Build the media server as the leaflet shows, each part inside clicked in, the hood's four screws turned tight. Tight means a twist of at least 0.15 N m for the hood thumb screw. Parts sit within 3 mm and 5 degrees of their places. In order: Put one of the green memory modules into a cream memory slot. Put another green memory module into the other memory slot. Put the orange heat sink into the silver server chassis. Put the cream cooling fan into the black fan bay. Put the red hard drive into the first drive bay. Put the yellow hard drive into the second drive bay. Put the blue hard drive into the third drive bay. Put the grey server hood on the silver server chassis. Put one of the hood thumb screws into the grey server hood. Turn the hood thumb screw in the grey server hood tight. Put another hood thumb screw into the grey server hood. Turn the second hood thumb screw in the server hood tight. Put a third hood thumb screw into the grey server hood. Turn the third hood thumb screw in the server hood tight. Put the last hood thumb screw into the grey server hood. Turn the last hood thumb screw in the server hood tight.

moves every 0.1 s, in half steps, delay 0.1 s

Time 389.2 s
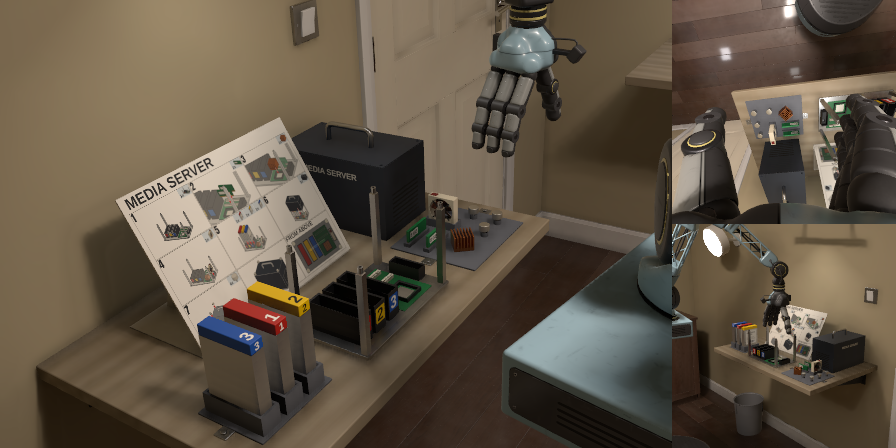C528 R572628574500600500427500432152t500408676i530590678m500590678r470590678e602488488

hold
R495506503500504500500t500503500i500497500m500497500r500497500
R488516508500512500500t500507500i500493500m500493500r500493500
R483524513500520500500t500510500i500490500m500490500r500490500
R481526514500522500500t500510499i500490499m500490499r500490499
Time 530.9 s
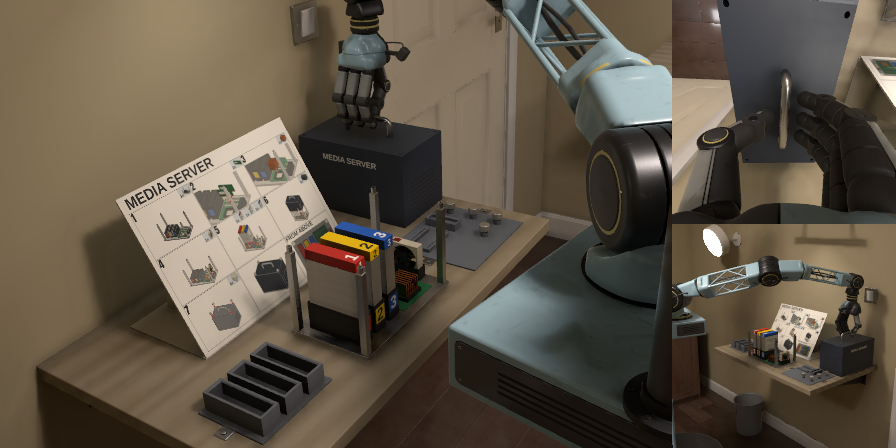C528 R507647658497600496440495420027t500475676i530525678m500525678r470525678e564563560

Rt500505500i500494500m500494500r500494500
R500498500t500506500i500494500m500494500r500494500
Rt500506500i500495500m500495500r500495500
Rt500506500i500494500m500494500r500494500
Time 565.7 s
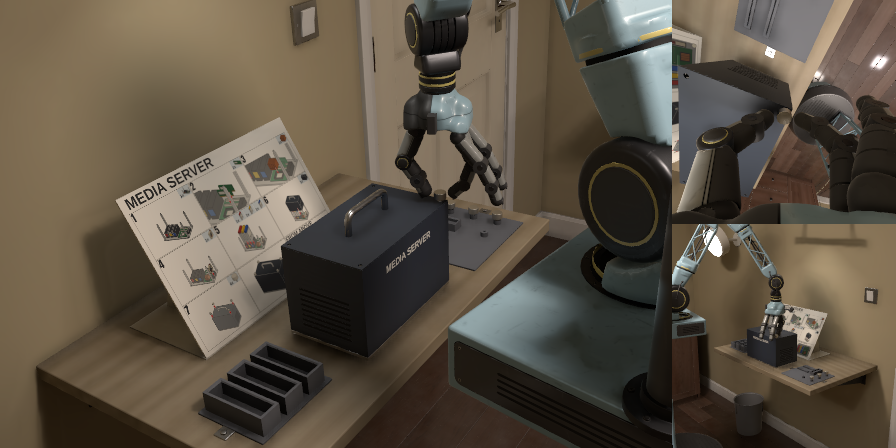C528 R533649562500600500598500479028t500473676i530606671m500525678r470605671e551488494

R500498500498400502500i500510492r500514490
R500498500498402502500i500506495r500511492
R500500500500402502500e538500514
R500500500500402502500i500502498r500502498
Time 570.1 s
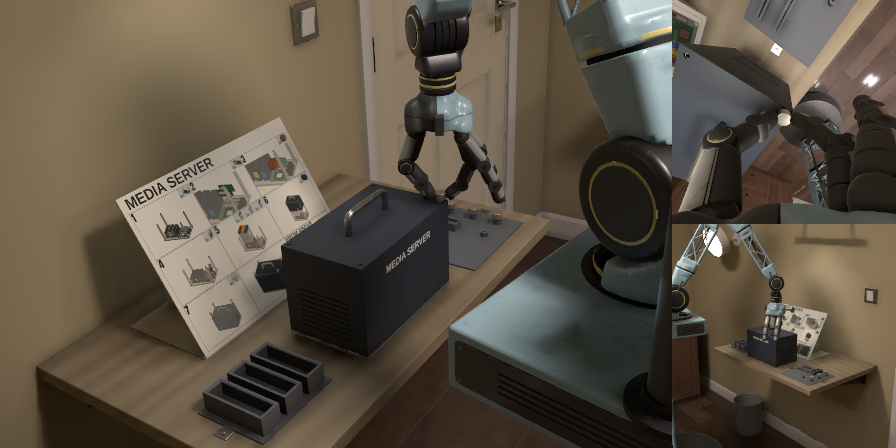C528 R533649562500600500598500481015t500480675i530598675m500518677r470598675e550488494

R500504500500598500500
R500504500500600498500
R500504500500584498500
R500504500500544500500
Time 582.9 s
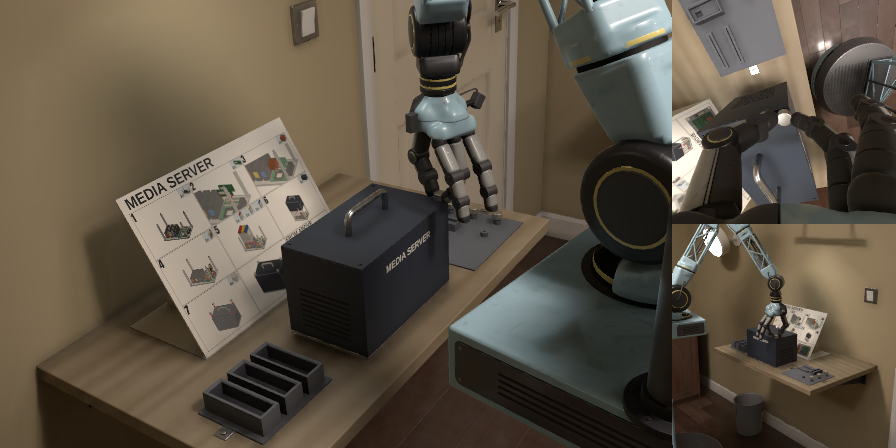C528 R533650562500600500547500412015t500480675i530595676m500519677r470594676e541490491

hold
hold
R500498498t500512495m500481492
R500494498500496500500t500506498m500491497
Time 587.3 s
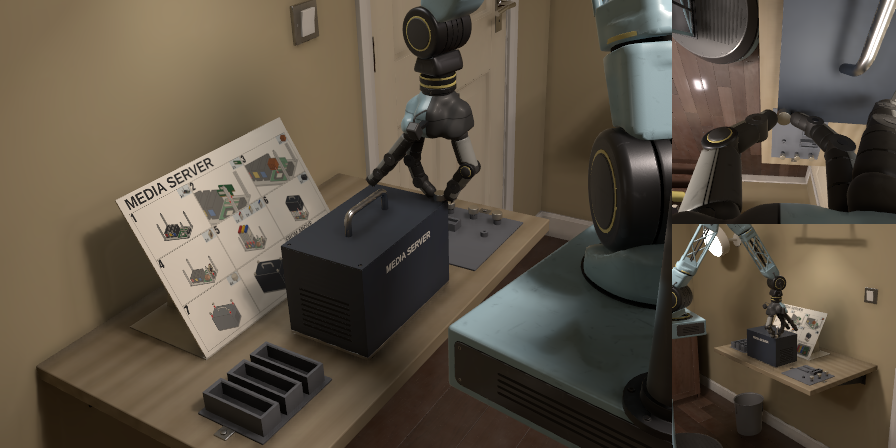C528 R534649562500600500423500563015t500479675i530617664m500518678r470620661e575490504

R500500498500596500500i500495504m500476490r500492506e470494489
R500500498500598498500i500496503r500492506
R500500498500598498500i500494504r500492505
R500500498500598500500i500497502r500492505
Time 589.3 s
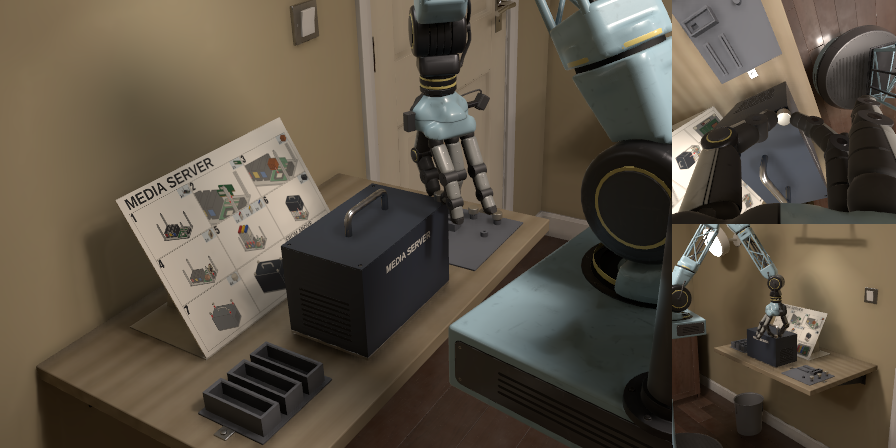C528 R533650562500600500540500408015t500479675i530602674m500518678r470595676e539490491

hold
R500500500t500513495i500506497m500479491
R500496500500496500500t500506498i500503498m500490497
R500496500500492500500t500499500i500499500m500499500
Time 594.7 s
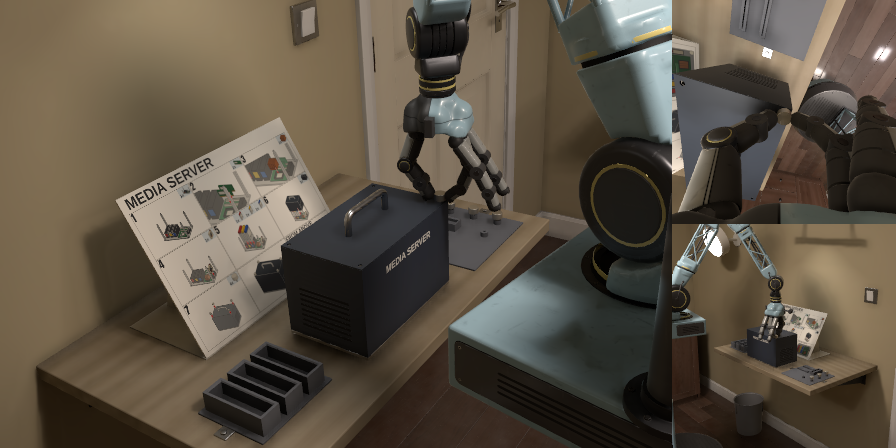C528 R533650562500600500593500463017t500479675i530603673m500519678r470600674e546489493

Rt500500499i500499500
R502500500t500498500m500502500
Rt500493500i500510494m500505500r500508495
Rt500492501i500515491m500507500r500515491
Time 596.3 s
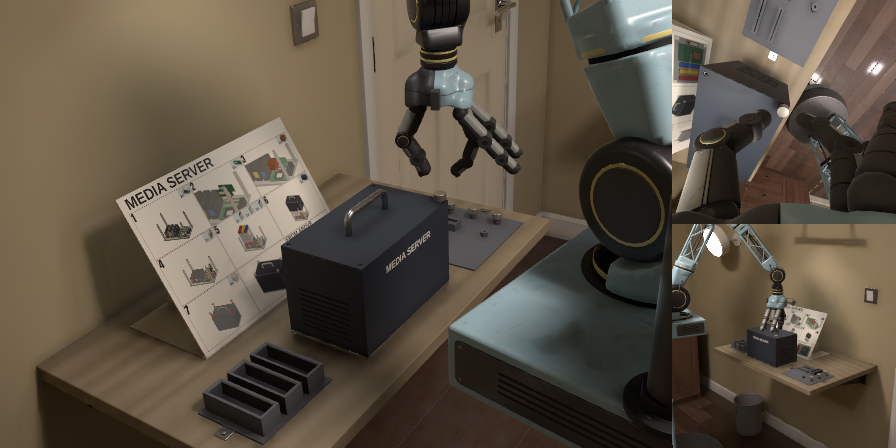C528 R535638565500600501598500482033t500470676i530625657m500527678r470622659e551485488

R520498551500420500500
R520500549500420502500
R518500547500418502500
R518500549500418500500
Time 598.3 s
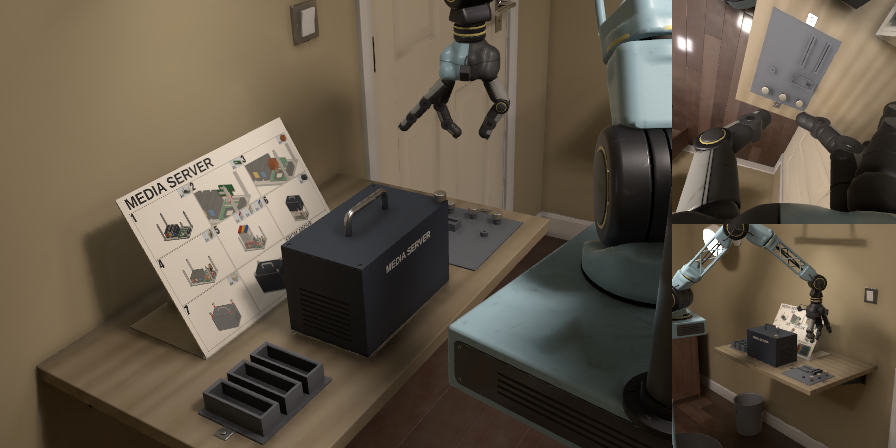C528 R557645619500600499403500523033t500471676i530625657m500527678r470622659e588509529

R513578534502446500500e526560549
R504596517502470500500
R501604504502488500500
R500602500
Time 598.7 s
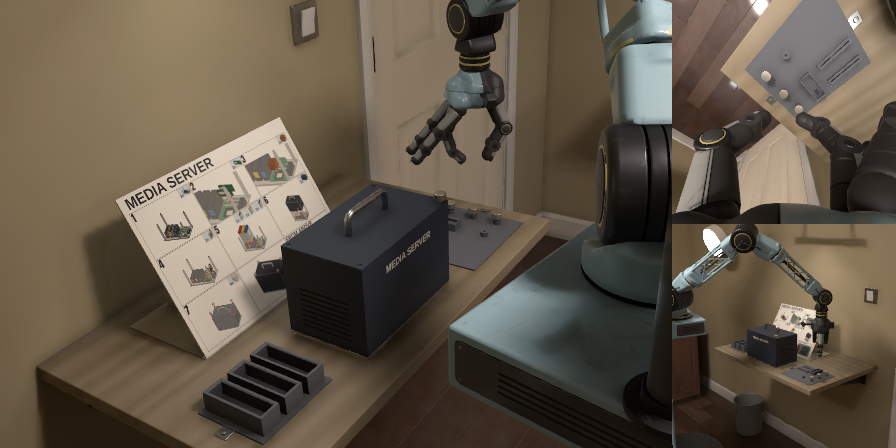C528 R559664625500600499401500488033t500471676i530625657m500527678r470622659e595523540

R500584500
R498562500
R500532498
hold
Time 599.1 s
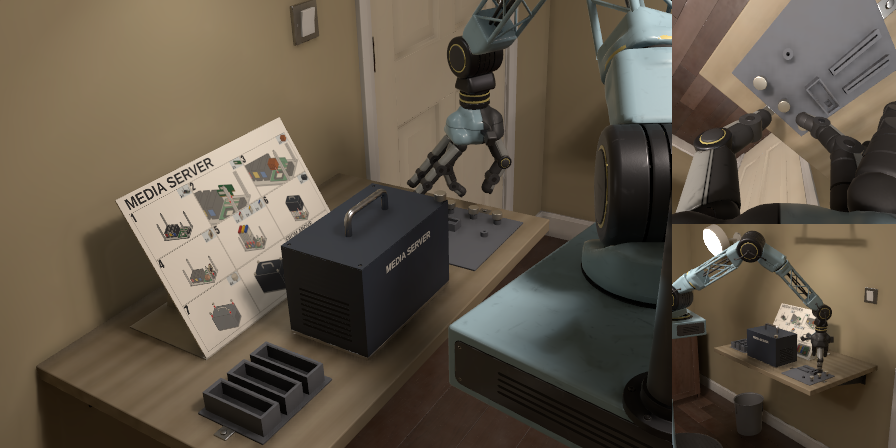C528 R559680625500600500401500488033t500471676i530625657m500527678r470622659e593533547

hold
hold
R500514502
R499526504
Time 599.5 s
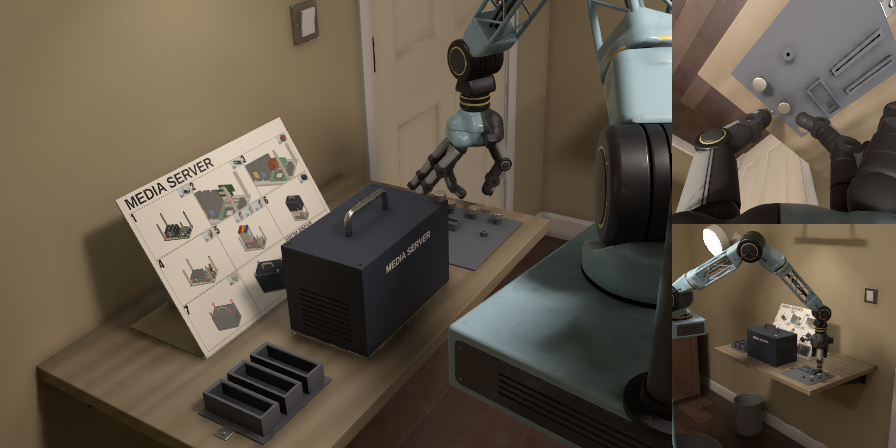C528 R559680625500600500401500488033t500471676i530625657m500527678r470622659e593533547

R500536502
R500536500
R500530498
R498524500
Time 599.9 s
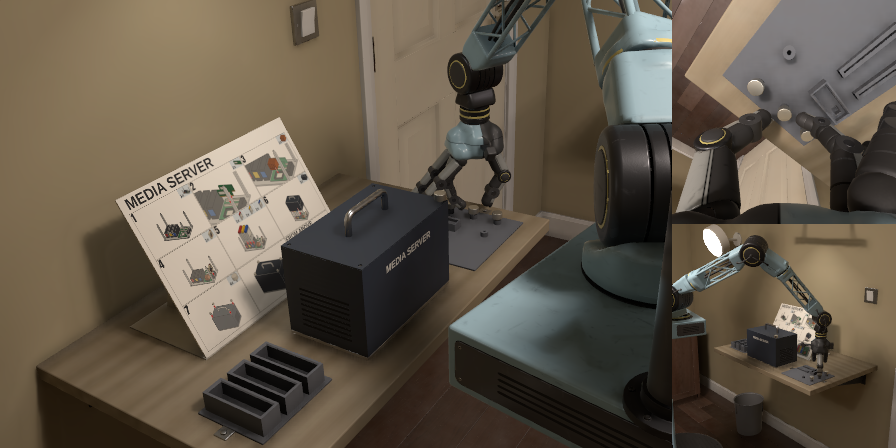C528 R559688626500600500401500488033t500471676i530625657m500527678r470622659e592538550

R498512500
hold
hold
hold
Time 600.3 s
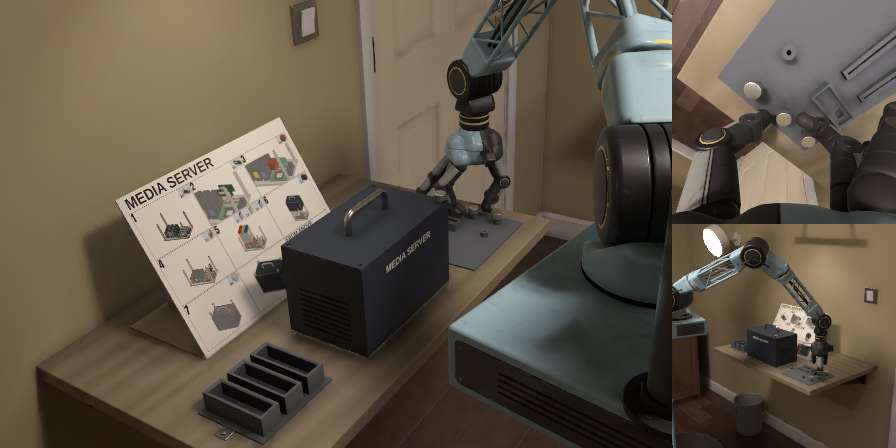C528 R559690626500600500401500488033t500471676i530625657m500527678r470622659e592540551

R500500500t500502500m500499500r500502498
Rt500505500m500496500
Rt500505500
Rt500505500m500496500
Rt500505500m500496500r500503497
Rt500505500m500496500
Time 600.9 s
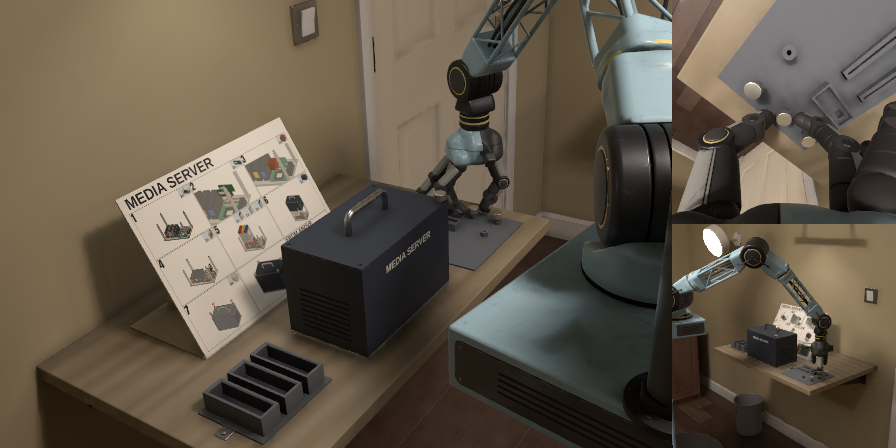C528 R559690626500600500401500488023t500476676i530625657m500523678r470621660e592540551

Rt500505500m500496500
Rt500501500m500499500
Rt500514494i500497503m500478491r500502498
Rt500528486i500493506m500458476r500499501
Rt500539477i500493506m500445461r500495504
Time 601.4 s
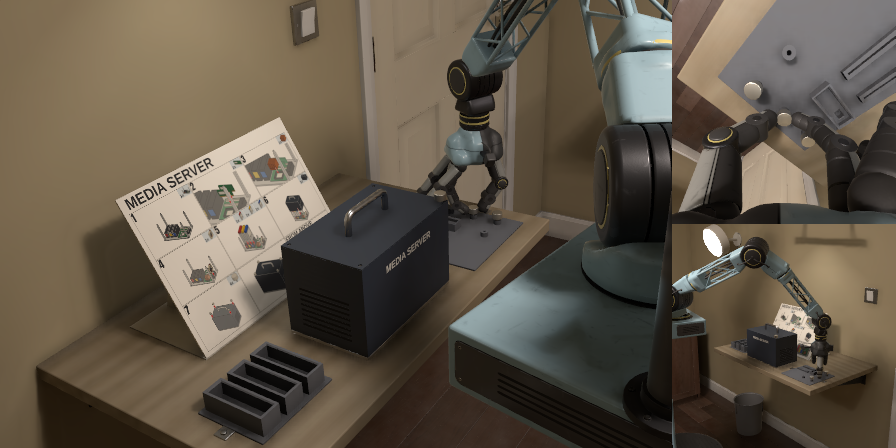C528 R559690626500600500401500488016t500480676i530624658m500519677r470620661e592540551

Rt500537478i500492506r500493506
Rt500537478i500492506r500492506
Rt500536479i500492506r500493505
R500496500i500492505r500495503
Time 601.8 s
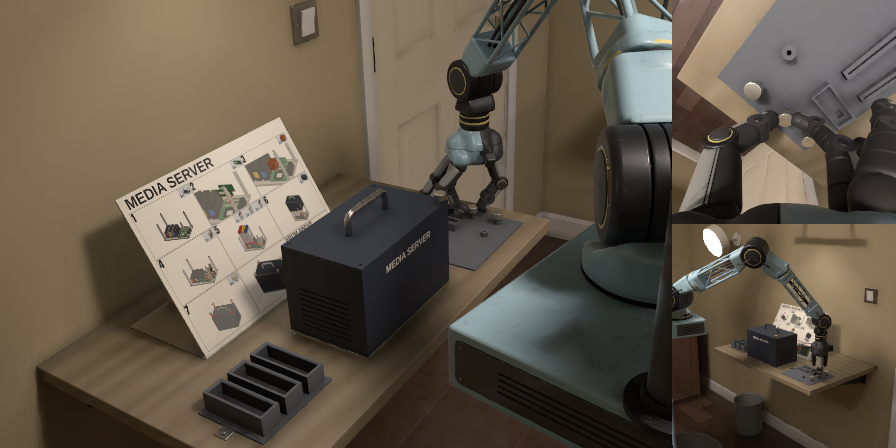C528 R559690626500600500401500488013t500482674i530614665m500519677r470611668e592540551

R500478500i500492505
R500456500i500492505r500501499
R498428498500498500500i500492505
R495410493498496500500i500492504
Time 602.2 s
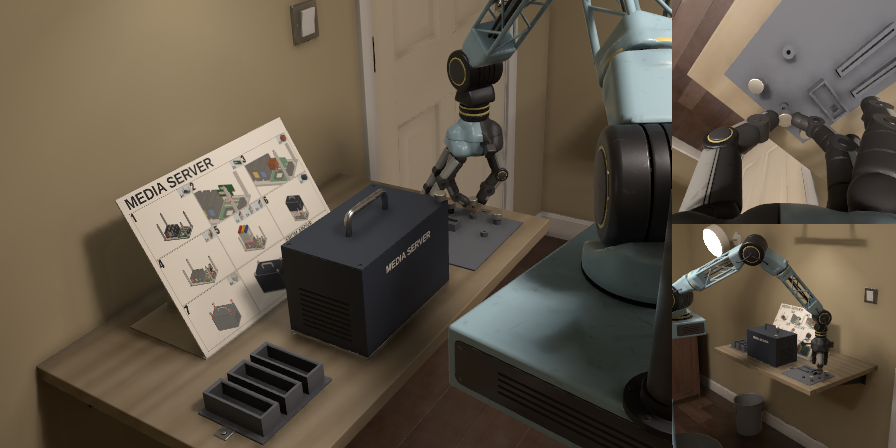C528 R559686626500600500401500488013t500482674i530606671m500519677r470603673e592536549

R490398490498492500500e510442461
R483398484500486500500e511442457
R477402474500480500500i500496501
R468406466498474500500
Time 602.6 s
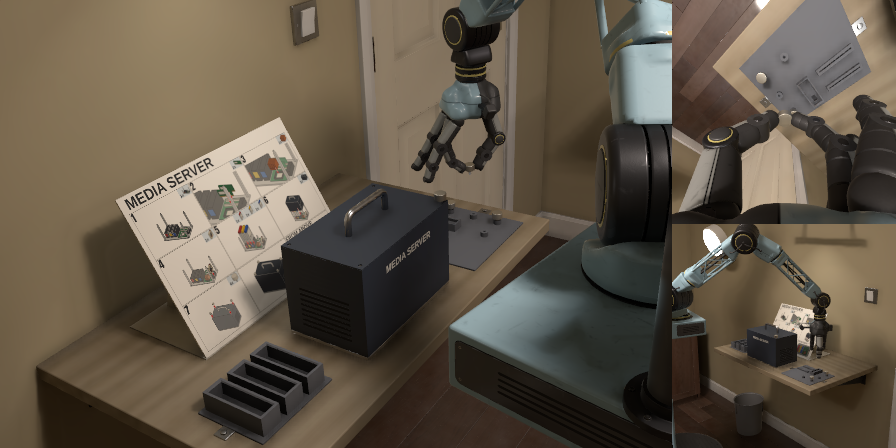C528 R556662623500600501402500479013t500482674i530598675m500519677r470603673e594524541

R458414456498466500500
R452424449500460500500
R443438441500454500500
R437448433498448500500
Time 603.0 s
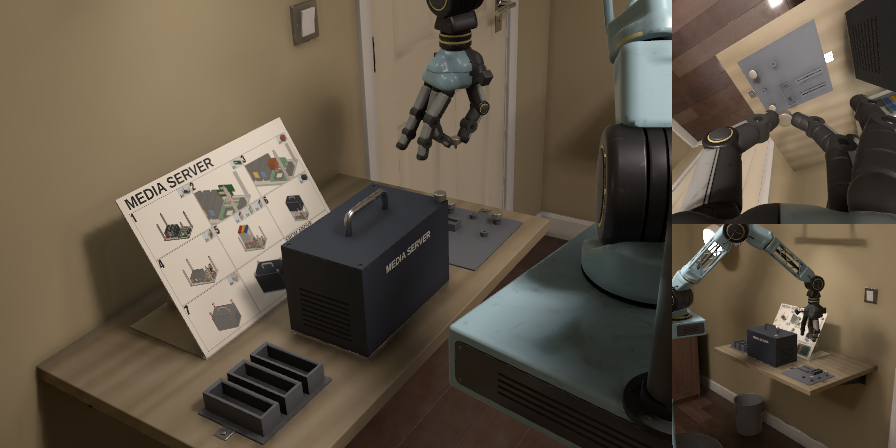C528 R548646614500600501409500458013t500482674i530594676m500519677r470603673e594511530

R433462430498446500500
R432472428498444500500
R430482425498442502500e498484483
R428490425498442502500e499488487
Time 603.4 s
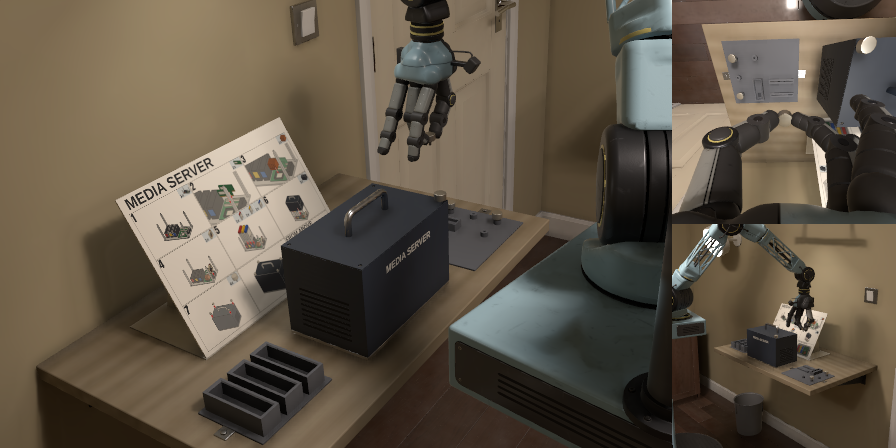C528 R532637597501600501438501421013t500482674i530594676m500519677r470603673e591504523

R428496425500442500500e492492492
R427498423500440500500e487494493
R427500423498440502500
R429500423498442502500
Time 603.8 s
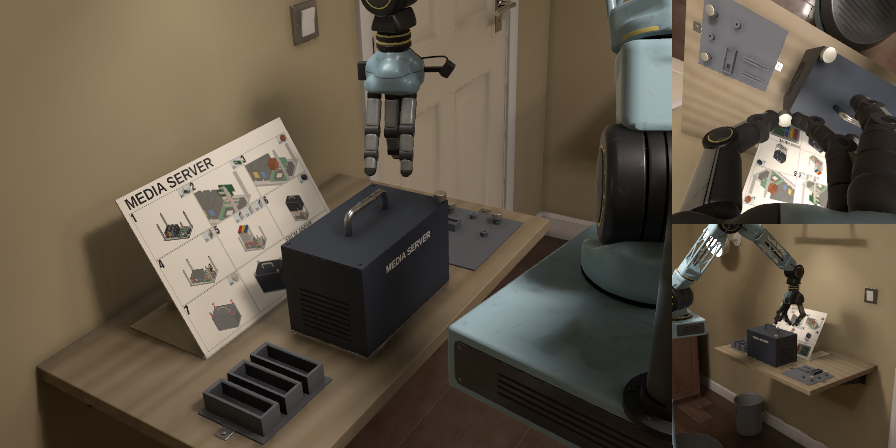C528 R516636580501600501479501402013t500482674i530594676m500519677r470603673e589501520

R429500423500442502500
R427498423500440500500
R429498423500440500500
R428500425498442502500
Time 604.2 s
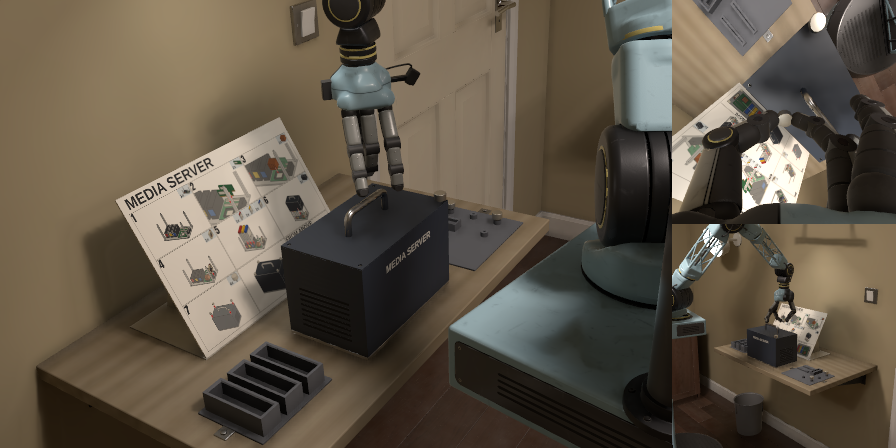C528 R500636564501600501524501403013t500482674i530594676m500519677r470603673e585501520

R429500423498442502500
R429500423500440502500
R429500423500442500500e469518522
R428500425500442500500
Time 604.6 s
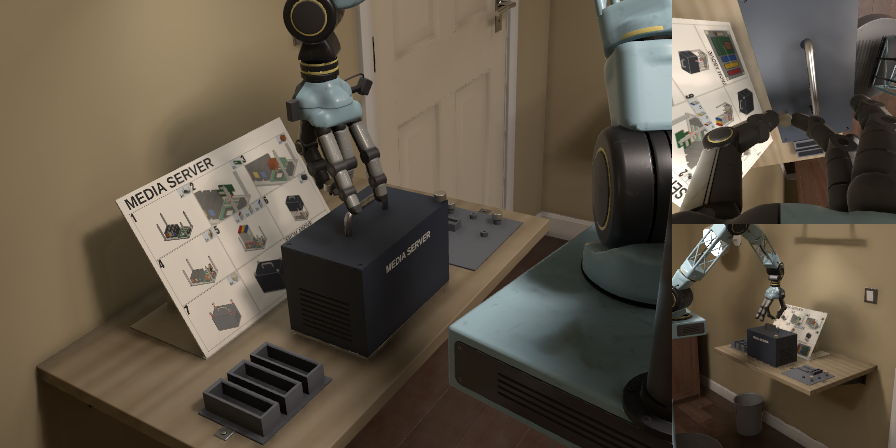C528 R484636547500600500564500424013t500482674i530594676m500519677r470603673e579503522

R430506427498444502500
R437514433498448502500
R462528457500468502500
R485538484
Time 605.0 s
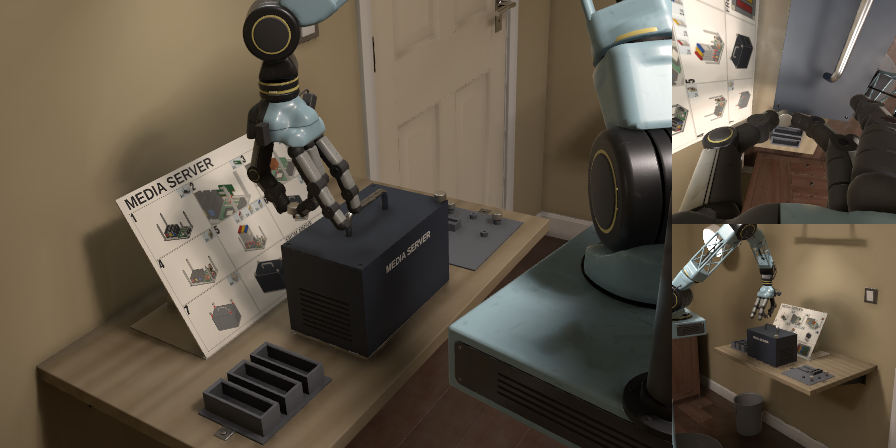C528 R470638532500600500589500455013t500482674i530594676m500519677r470603673e569508528

R498534498t500535480m500445461r500505497
R502524500500500500500
R502512500
hold
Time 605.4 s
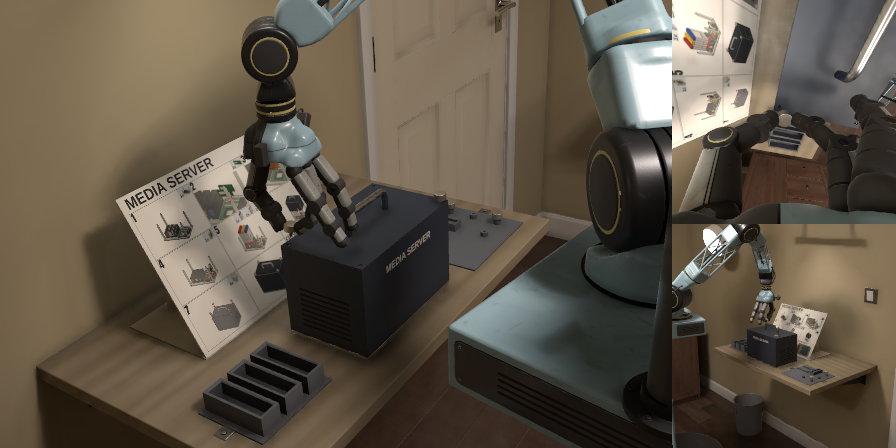C528 R469645531500600500590500457013t500482674i530594676m500519677r470606671e565511531

hold
hold
R495506503
R492512508
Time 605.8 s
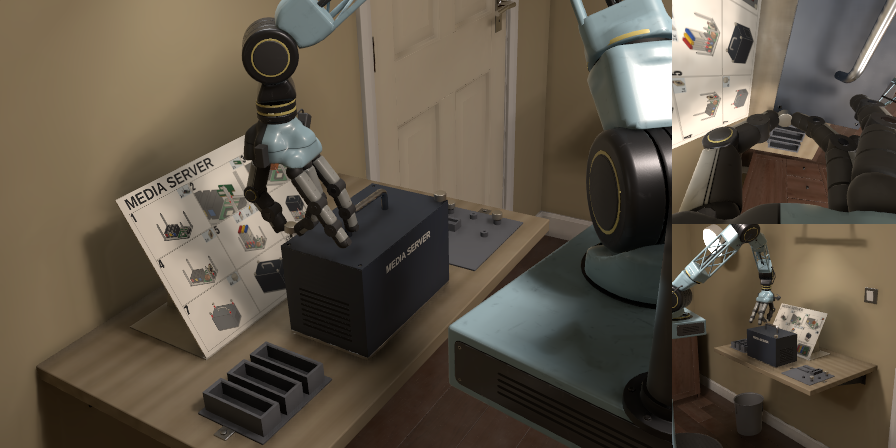C528 R469645532500600500590500456013t500482674i530594676m500519677r470608671e565512531

R492516507
R495514503
R498512500
R500510500
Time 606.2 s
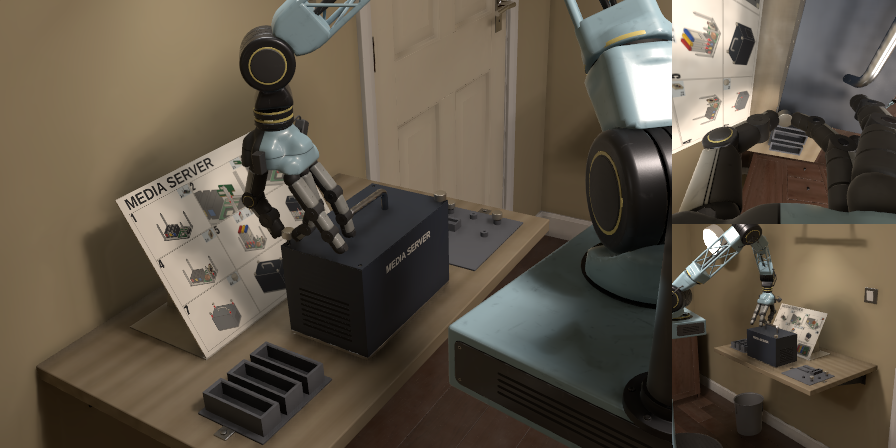C528 R468648533500600500590500456013t500482674i530594676m500519677r470608670e563514533

R502506500
hold
hold
R500502500500538500500
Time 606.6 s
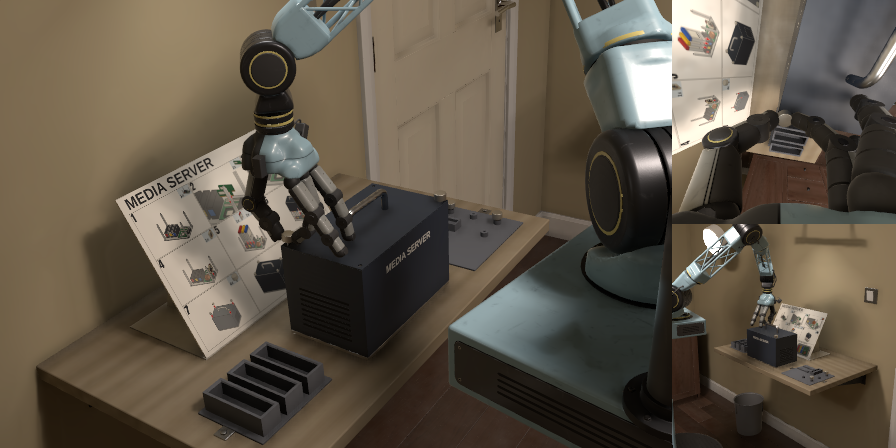C528 R468650533500600500590500456013t500482674i530594676m500519677r470608670e563514533

R500502500500578500500
R500498500500594498500e475468464
R502498500500596500500
R502498500500598500500
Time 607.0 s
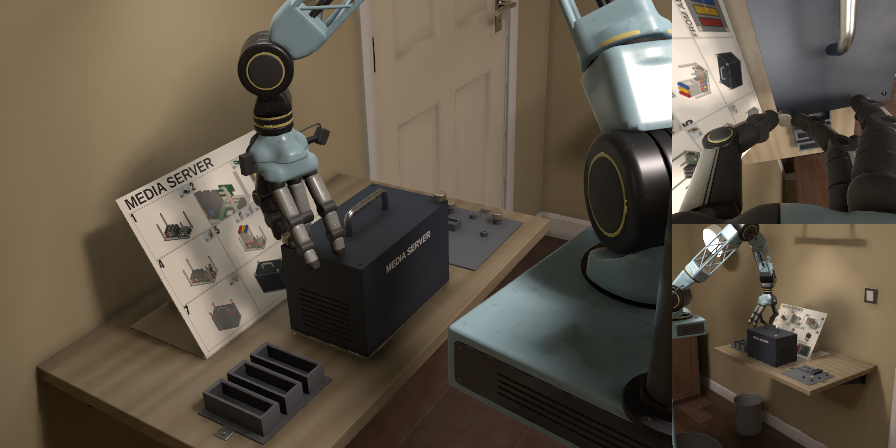C528 R468650533500600500553500415013t500481675i530594676m500518677r470608670e559510528

R502498500500598500500
R502498500500596500500
R502498500500596500500
R502500500500596498500
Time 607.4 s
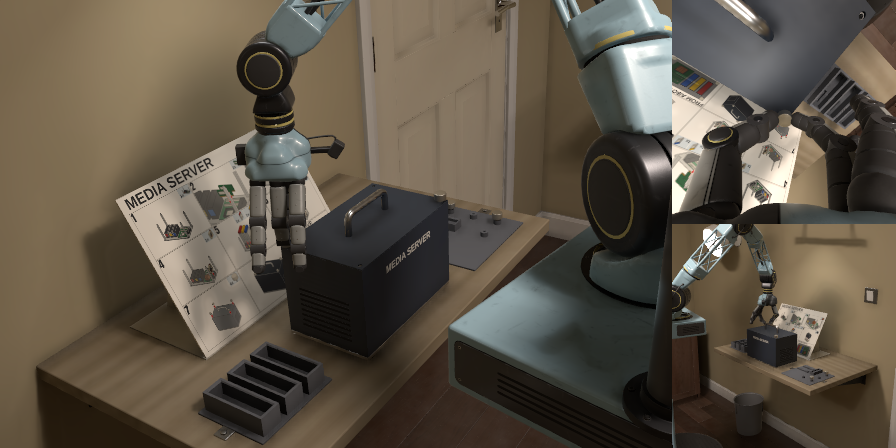C528 R468650533500600499482499402013t500481675i530594676m500518677r470608670e553503519

R502500498500596498500
R502500498502596498500
R502500498502596498500
R502500498500596498500e475486466
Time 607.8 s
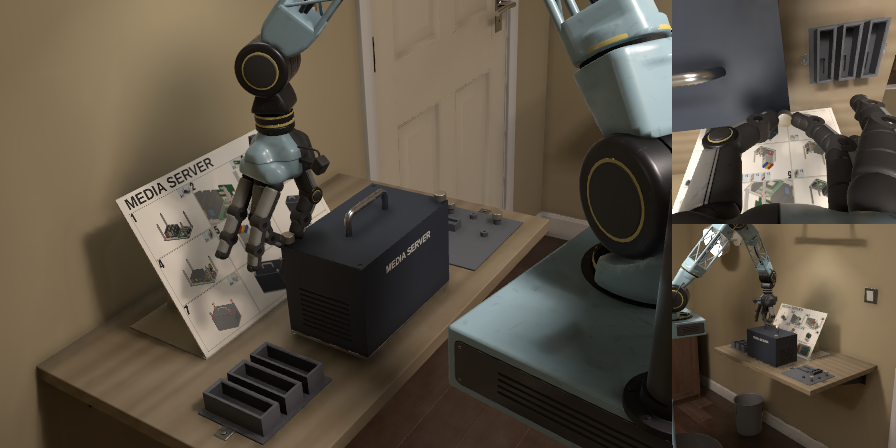C528 R468650533500600500421500439013t500481675i530594676m500518677r470608670e546499510

R502500498500596498500
R502500500500596498500
R500500498500596498500
R500500498500596498500
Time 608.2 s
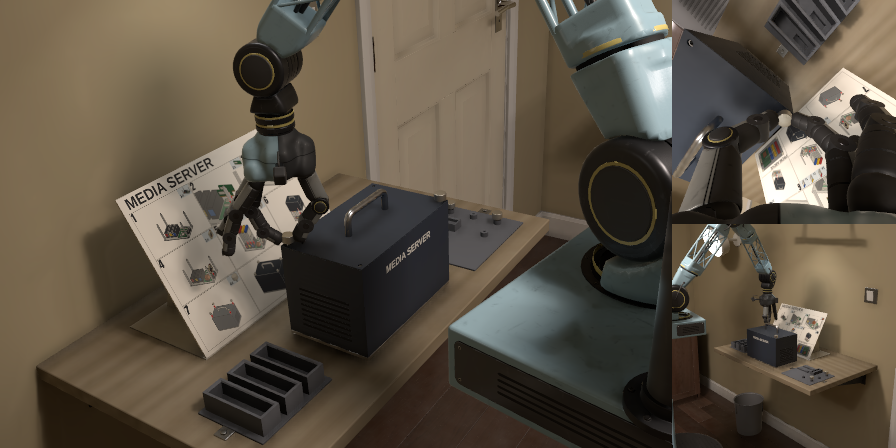C528 R468650533500600500400500508014t500481675i530594676m500518677r470608670e540496502

R500500498500596498500
R500500500500596498500
R500500500500596498500
R500500500500596498500
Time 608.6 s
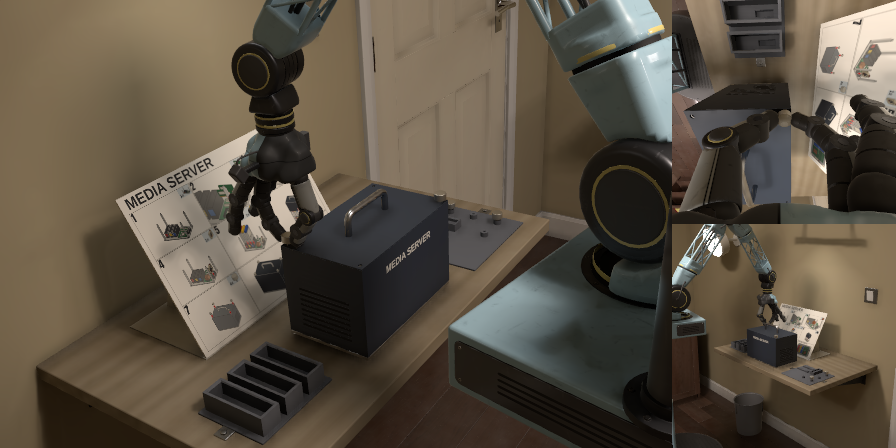C528 R468650533500600500432500573013t500481675i530594676m500518677r470608670e534494495

R500500500500596498500
R500500500500596498500e479498475
R500500500500596500500
R502500500500596500500
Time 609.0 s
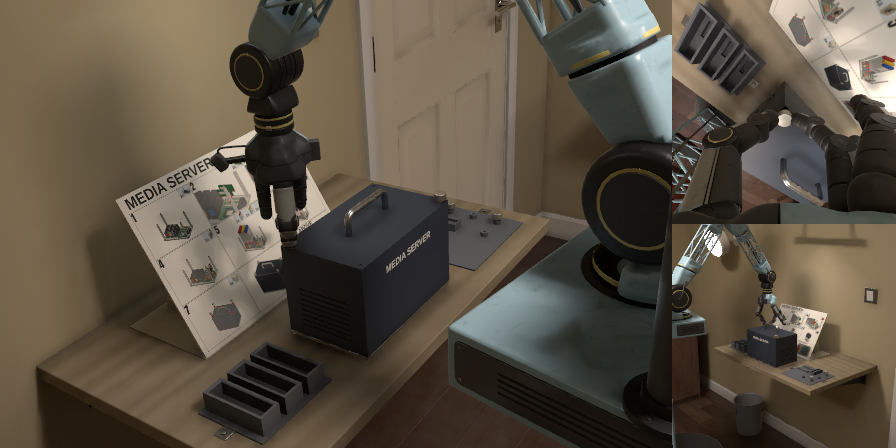C528 R468650532500600500498500600013t500481675i530594676m500518677r470608670e528493488

R502500500500596498500
R500500502498596498500
R502500502498570500500
R502498500500530500500
